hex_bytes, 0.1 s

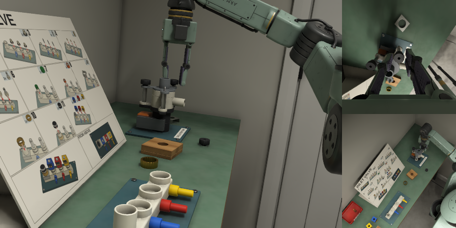R 20 119 996, 0 100 0, 100 0 10, 32. Base. Camera 261, 2 21 98, 99 -10 0

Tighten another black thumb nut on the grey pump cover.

8008008008017FF559BB2800800800
